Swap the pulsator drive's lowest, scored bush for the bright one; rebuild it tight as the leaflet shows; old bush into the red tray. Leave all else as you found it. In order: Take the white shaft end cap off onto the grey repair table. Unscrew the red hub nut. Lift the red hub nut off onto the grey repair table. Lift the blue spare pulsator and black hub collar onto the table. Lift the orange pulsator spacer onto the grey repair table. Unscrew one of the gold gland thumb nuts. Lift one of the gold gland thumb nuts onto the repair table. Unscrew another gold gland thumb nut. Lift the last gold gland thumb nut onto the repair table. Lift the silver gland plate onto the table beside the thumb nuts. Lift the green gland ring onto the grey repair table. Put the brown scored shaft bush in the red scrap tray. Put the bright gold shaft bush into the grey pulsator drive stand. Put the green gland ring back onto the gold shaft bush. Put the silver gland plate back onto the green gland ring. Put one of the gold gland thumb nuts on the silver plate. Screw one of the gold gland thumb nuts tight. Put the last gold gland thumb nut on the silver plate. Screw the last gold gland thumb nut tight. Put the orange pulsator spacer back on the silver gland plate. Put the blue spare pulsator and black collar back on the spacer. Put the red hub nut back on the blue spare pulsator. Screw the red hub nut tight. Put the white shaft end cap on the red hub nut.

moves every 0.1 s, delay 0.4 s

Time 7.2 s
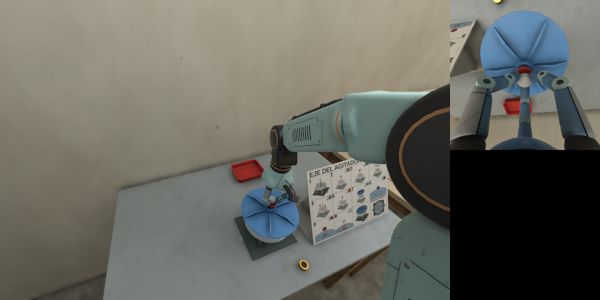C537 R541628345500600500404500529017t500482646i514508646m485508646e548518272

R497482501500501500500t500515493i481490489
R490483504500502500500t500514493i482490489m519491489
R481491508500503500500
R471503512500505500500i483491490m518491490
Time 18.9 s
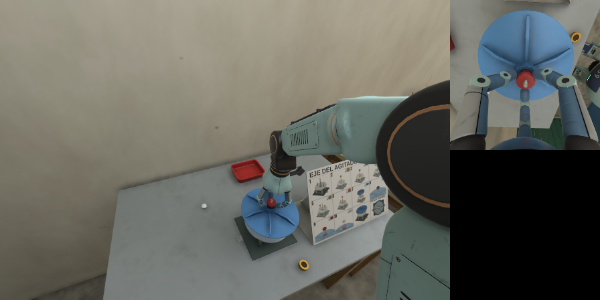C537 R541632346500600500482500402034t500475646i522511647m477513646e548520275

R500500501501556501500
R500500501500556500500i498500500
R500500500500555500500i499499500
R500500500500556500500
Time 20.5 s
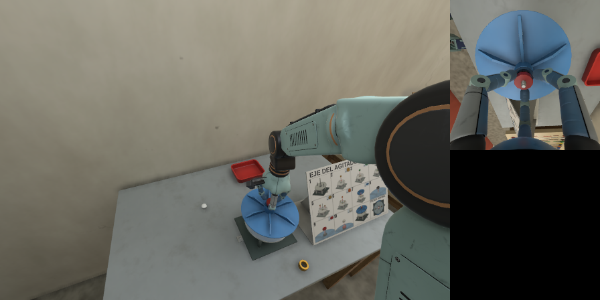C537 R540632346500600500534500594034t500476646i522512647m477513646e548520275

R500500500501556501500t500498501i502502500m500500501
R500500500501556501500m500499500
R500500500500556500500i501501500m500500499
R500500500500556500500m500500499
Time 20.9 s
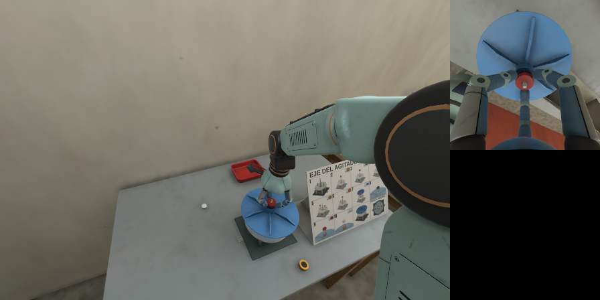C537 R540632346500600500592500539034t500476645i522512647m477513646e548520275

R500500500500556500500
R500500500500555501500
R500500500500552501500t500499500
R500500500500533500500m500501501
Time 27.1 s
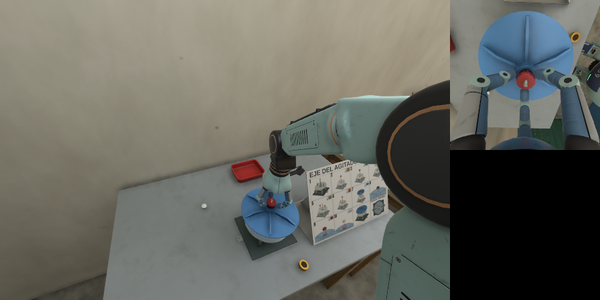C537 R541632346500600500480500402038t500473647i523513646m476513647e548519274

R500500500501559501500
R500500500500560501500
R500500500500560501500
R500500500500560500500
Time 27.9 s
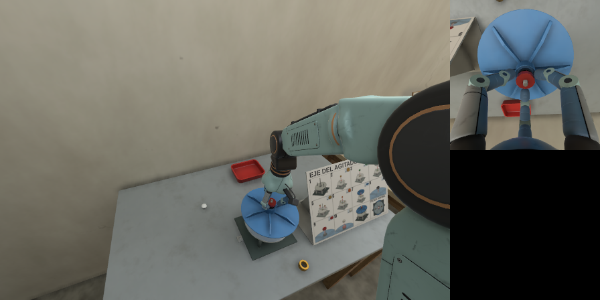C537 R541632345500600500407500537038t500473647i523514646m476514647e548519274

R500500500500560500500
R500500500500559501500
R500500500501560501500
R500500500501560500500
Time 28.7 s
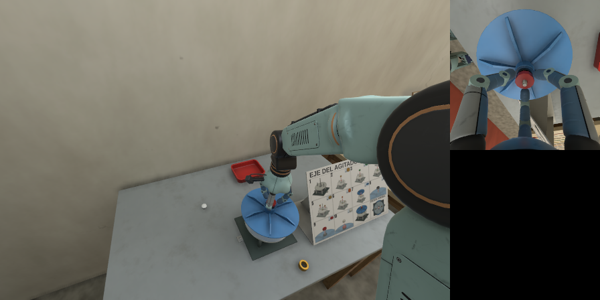C537 R541632345500600500556500583038t500473647i523514646m476514647e548519274

R500500500501560500500
R500500500501559500500
R500500500500559501500
R500500500500560501500
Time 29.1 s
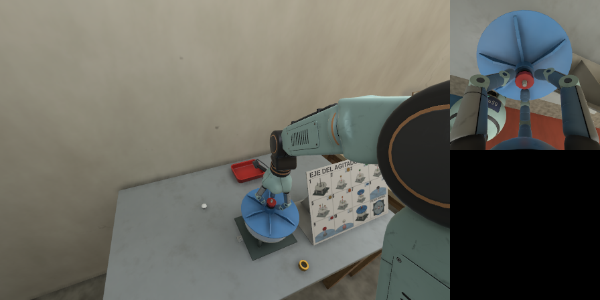C537 R541632345500600500600500508038t500473647i523514646m476514647e548519274

R500500500500546500500
R500500500500522500500
R500500500500506500500
hold
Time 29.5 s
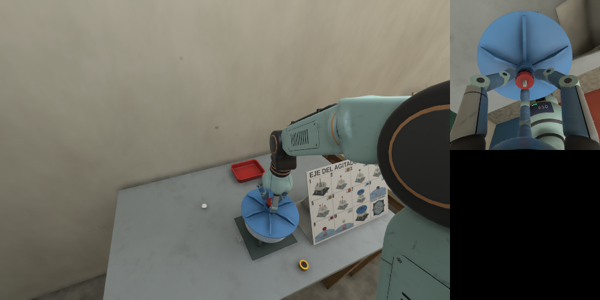C537 R541632345500600500568500427038t500473647i523514646m476514647e548519274

hold
Rt500506500i497498501m505497500
hold
Rt500506500i496497500m505497500
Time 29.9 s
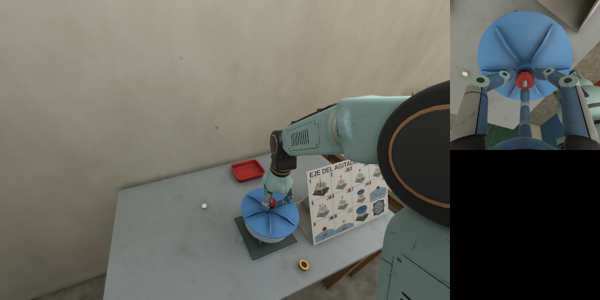C537 R541632345500600500531500405038t500473647i523514646m476514647e548519274

Rt500501499i495497499
Ri495497499m501499499
Rt500505498i496498498m505497497
Rt500511497i491495496m512493495
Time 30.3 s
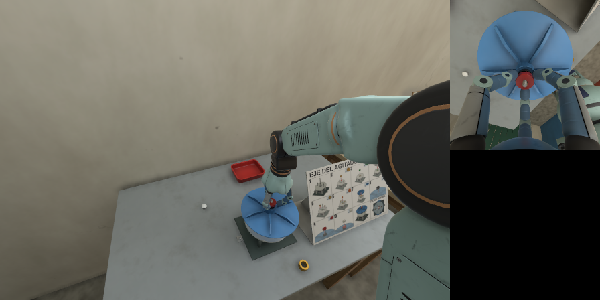C537 R541632345500600500532500405031t500477647i521512647m480512647e548519274

Rt500512496i489493495m514492494
R499500500500486500500i489493495
R499500500500462500500
R499500500500446499500
R500500500500441499500t500511495i487493494m514491493
R500500500500440500500t500512495i486492493m515490492
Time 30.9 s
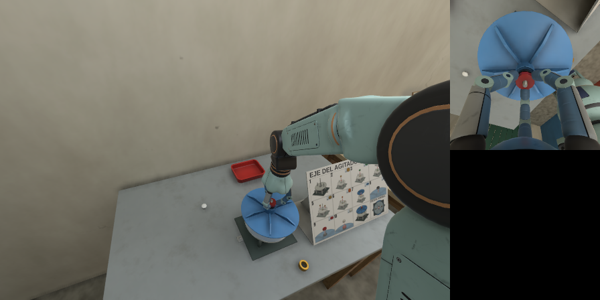C537 R541632345500600500534500406027t500479647i518511647m481511647e548519274

R500500500500441500500t500514494i484491492m517489491
R500500500500441499500m518489491
R500500500500440499500
R500500500499439499500
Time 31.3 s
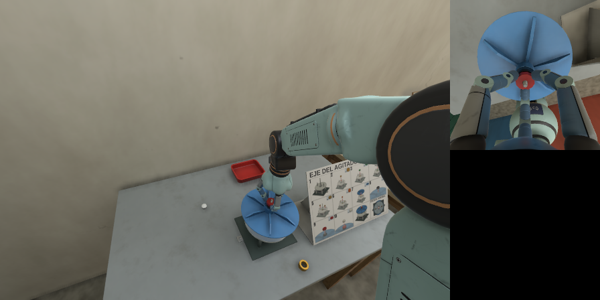C537 R541632345500600500591500458027t500479647i518511647m481511647e548519274

R501500501499440500500
R501500501500441500500
R501500501500440500500
R501500501500440499500
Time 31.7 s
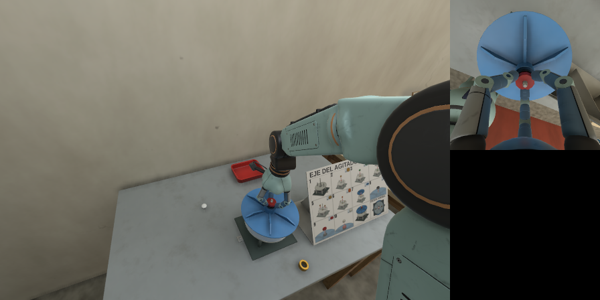C537 R541632345500600500589500545026t500479647i518510646m481511647e548519274

R501500501500440499500
R501500501500440500500
R501500502500440500500
R500500502500440499500
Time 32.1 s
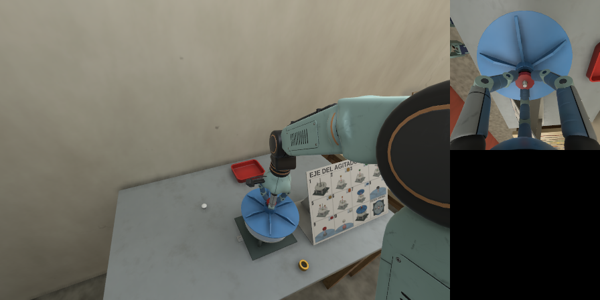C537 R541632345500600500521500598026t500479647i518510646m481511647e548519275

R500500502500439499500
R500500502500439500500i483493492m517489491
R500500502500440500500
R500499502500440500500
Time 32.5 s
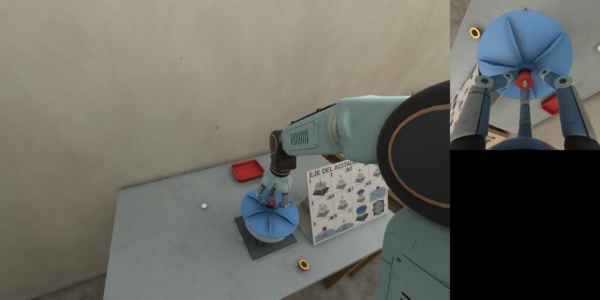C537 R541632345500600500437500577026t500479647i518509646m481511647e548519275

R499500502500441500500
R499500502501440500500
R499500502501440500500
R499500502500441499500
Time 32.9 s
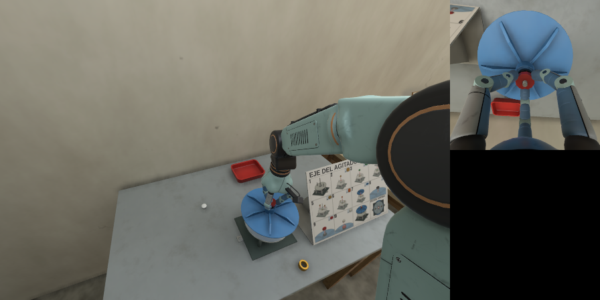C537 R541632345500600499400500498026t500479647i518510647m481511647e548519275

R499500501500439499500
R499500501500452500500
R499500501500477500500
hold
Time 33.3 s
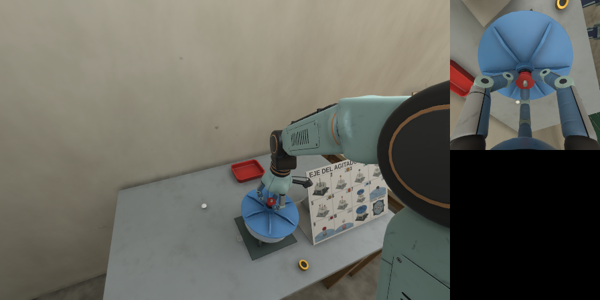C537 R541632345500600500439500421026t500479647i518510647m481511647e548519274

hold
Rt500511496i487494494m513491494
Rt500504499i495498498m505497498
Rt500499500i501500500m499500500
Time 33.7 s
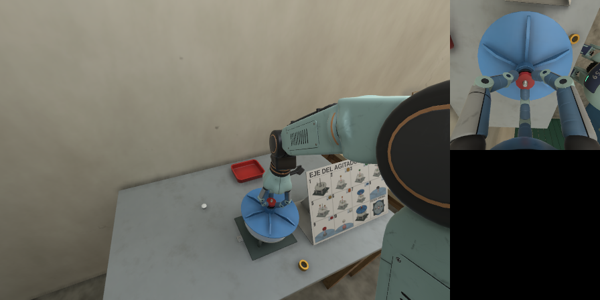C537 R541632345500600500489500401026t500479647i518510647m481511647e548519274

Rt500497500i503501500m497501500
Rt500495500i504502500m496502500
Rt500495499i504503499m496502499
Rm498501500
Rt500499500i501501500
R500500500500504500500
R500500500500525500500
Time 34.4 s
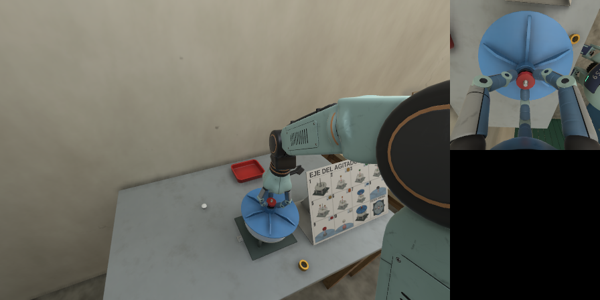C537 R541632346500600500489500401033t500476647i521512647m478512647e548519274

R499500500501547501500
R499500500501557501500
R500500500500560501500
R500500500500560500500
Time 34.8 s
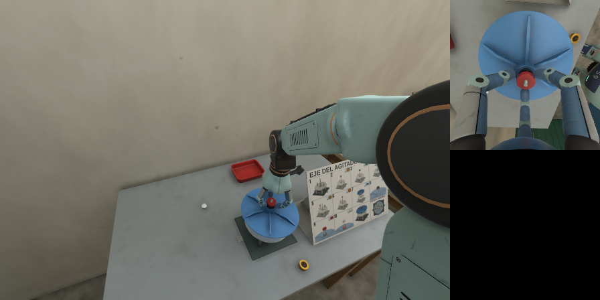C537 R541632346500600500486500401039t500473647i524514647m476514647e548520274

R500500501500559500500
R500500500500560501500
R500500500500559501500
R500500500500560501500
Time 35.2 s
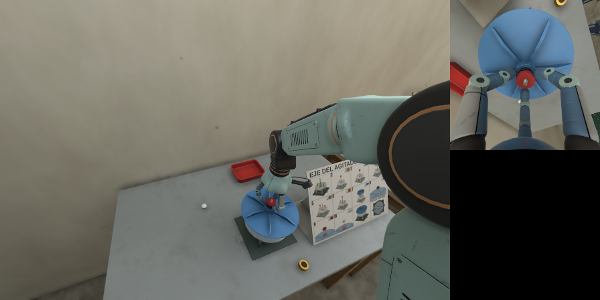C537 R541632346500600500420500440039t500473647i524514647m476513647e548519274

R500500500500561500500
R500500500500561500500
R500500500500559501500
R500500500500559501500
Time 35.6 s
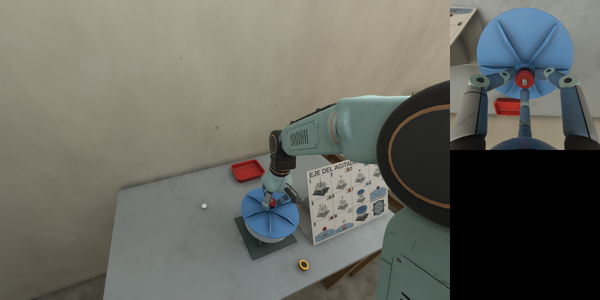C537 R541632346500600500403500524039t500473647i524514647m476513647e548519274

R500500500500560501500
R500500500501560500500
R500500500501560500500
R500500500500560501500
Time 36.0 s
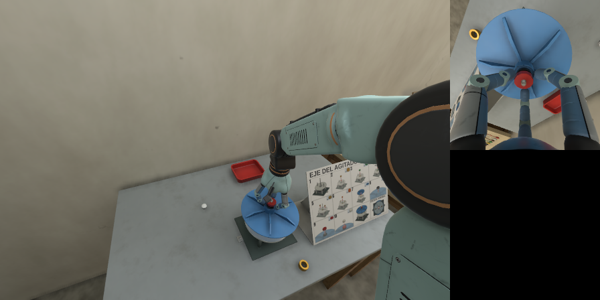C537 R541632346500600500459500591039t500473647i524514647m476513647e548520274

R500500500500560501500
R500500500500560500500
R500500500500559500500
R500500500501559501500
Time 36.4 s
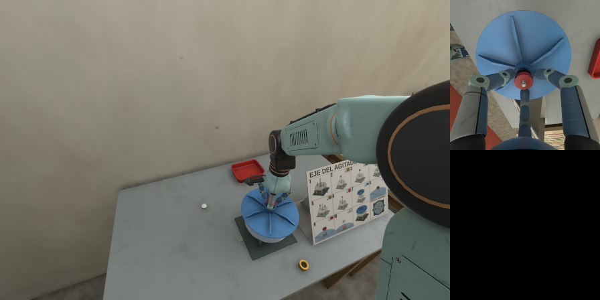C537 R541632346500600500546500589039t500473647i524514647m476513647e548519274

R500500500501560501500
R500499500500559500500
R500500500500560500500
R500500500500559500500
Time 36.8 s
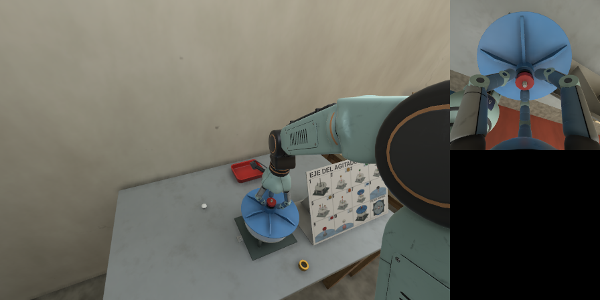C537 R541632346500600500598500519039t500473647i524514647m476513647e548520275

R500500500500556501500
R500500500500535500500
R500500500500513500500
hold
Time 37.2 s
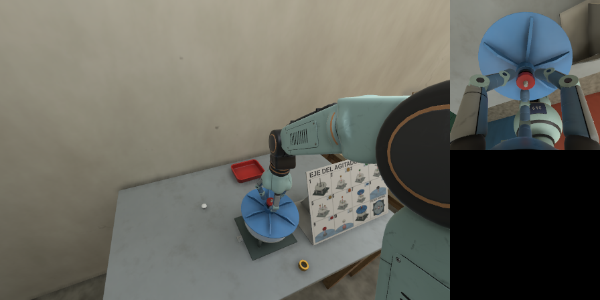C537 R541632346500600500576500435039t500473647i524514647m476513647e548519274

hold
Rt500506500i496497500m506497500
hold
Rt500506500i496497500m506497500
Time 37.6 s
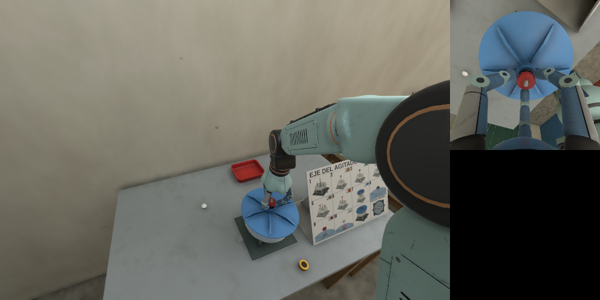C537 R541632346500600500532500405039t500473647i524514647m476513647e548520275

Rt500506500i500500499m501499499
Rt500506500
Rt500504498i494497498m508496497
Rt500507496i487492495m515492494
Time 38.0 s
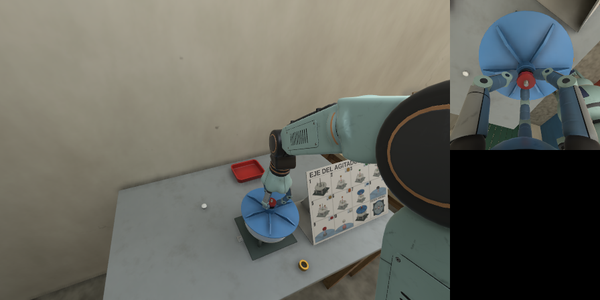C537 R541632346500600500532500405031t500478647i522512647m479512648e548520275

Rt500511493i481489491m521489490
R500500500500496500500t500513494
R501500500500475500500
R501500500500453499500
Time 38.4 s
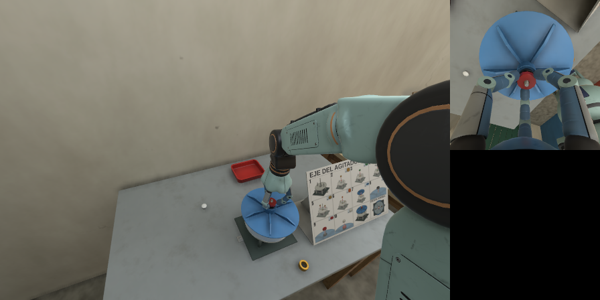C537 R540632346500600500532500405029t500481647i521513647m480512647e548520274

R501500500500443499500t500512494i483490492
R501499500500439500500m520492490
R502499500500438500500
R502500501500439500500
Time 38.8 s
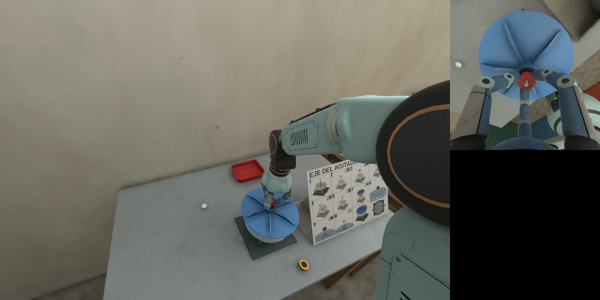C537 R541632346500600500554500416027t500481646i520512646m480510647e548519275

R501500501500440500500
R501499502500439499500
R501500502500439499500
R500500502500440500500
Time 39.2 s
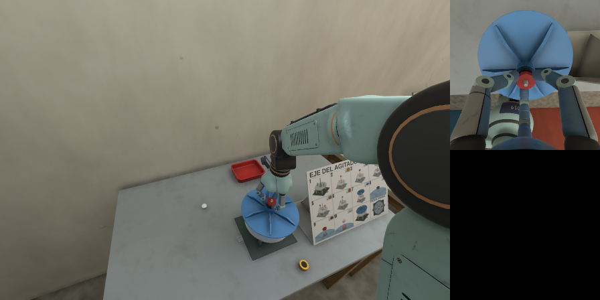C537 R541632345500600500599500490027t500480646i520511646m480510647e548519274

R500499502500441500500
R500499502500440500500t500514494m521493491
R500500502500439500500
R500500502500439500500
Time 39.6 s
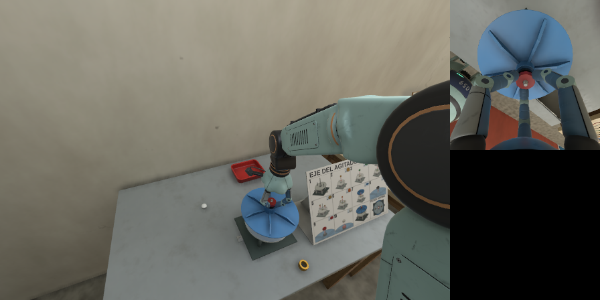C537 R541632345500600500570500572027t500480646i520511646m480510647e548519274

R499499502500440499500
R499500502500440499500
R499500501500440500500
R499500501500440500500
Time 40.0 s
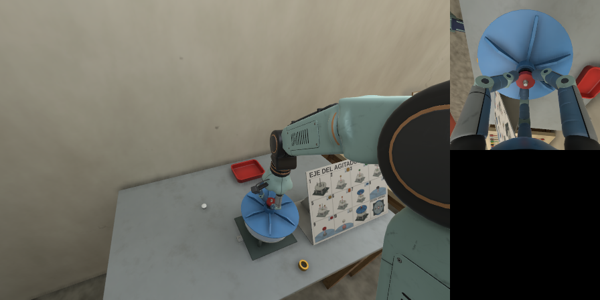C537 R541632345500600500487500599027t500480646i520510646m481510647e548519274

R499500501500440500500
R499500500500439499500
R499500500500440499500
R499500500500440500500
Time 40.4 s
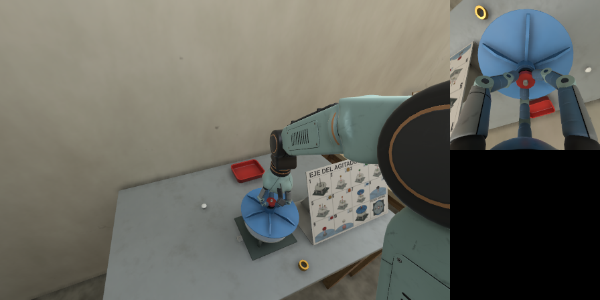C537 R541632345500600500415500552027t500480646i521510646m481510647e548519274

R499500500500440500500
R500500500500439499500
R500500499500441499500
R500500499500444499500
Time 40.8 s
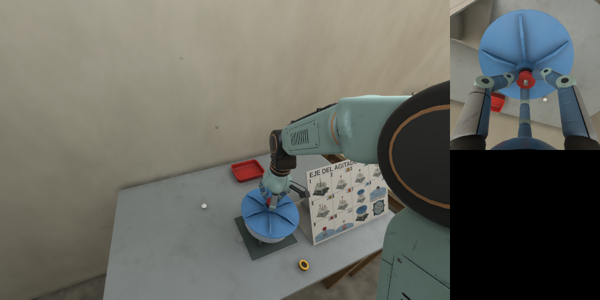C537 R541632346500600500406500465027t500480646i521510646m481510647e548519274

R500500499500465500500
R501500500500487500500
R501500500
hold
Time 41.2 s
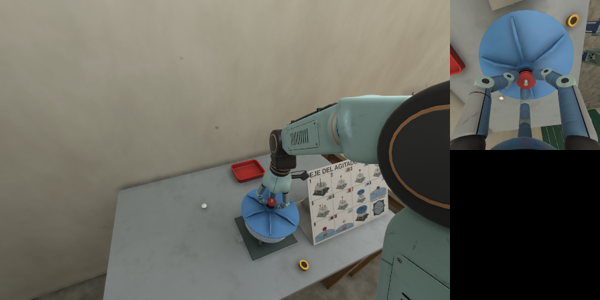C537 R541631346500600500468500405027t500480646i521511646m481510647e548519274

Rt500510495i486494494m515494493
Rt500503498i495498498m505498498
Rt500499500i501500500m499500500
Rt500497500i503501500m498501500
Rt500495500i504502500m496502500
Rt500494500i504503500m496503499
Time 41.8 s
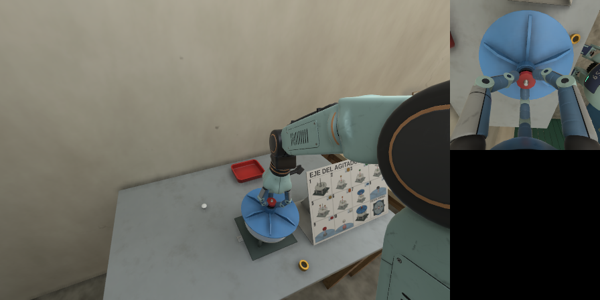C537 R541631346500600500489500401029t500480646i521511647m480511647e548519274

Rt500496500i501502500
Ri499501500m499501499
R500500500500504500500i498500500m501500500
R500500500500523500500m501500500
R501500499500544500500
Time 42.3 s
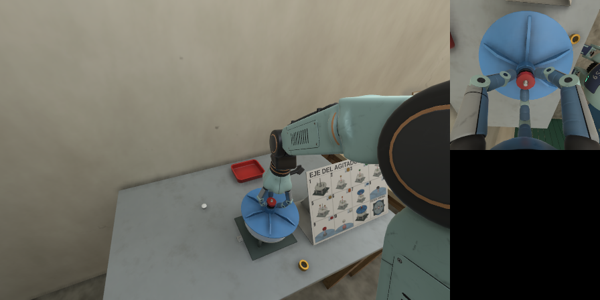C537 R541631346500600500489500401039t500474646i525513647m476513647e548519274

R501500499500554501500
R500500500500555501500
R500500500500556500500
R500500500500555500500
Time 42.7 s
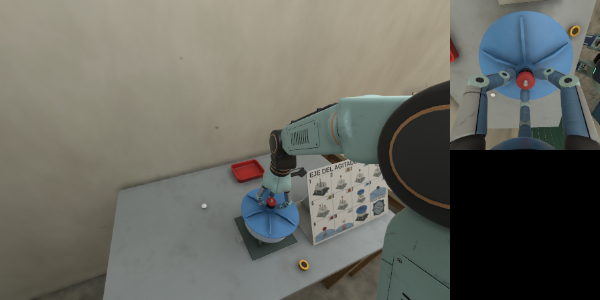C537 R541631345500600500466500406038t500473646i524514647m476514647e548519274

R500500500500556500500
R500500500500555501500
R500500500500555501500
R500500500500556500500
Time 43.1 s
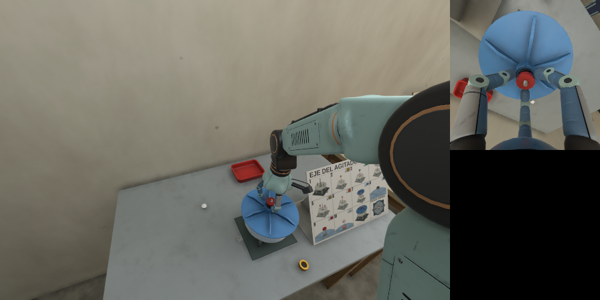C537 R541631345500600500407500462038t500473646i523514647m476514647e548519274

R500500500500556500500
R500500500501556500500
R500500500501555501500
R500500500500556501500
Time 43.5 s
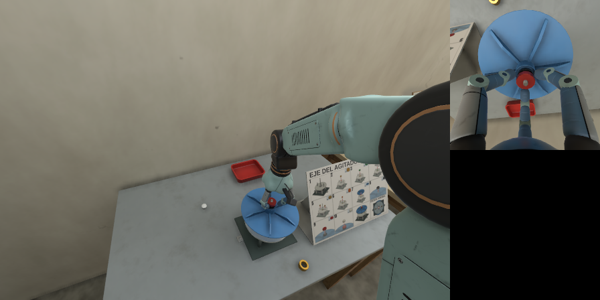C537 R541631345500600500410500543038t500473646i523514647m476514647e548519274

R500500500500556501500
R500500501500556500500
R500500500500556500500
R500500500500556501500
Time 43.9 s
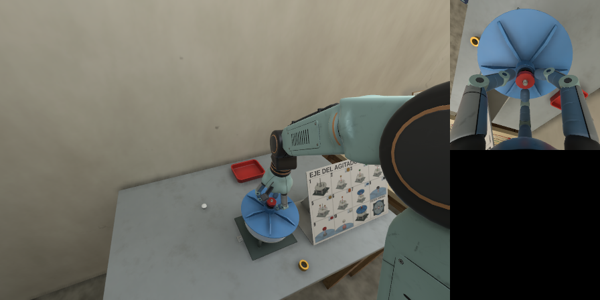C537 R541631345500600500471500596038t500473646i523514647m476514647e548519274

R500500500501555501500
R500500500501556500500
R500500500500556500500
R500500500500556501500
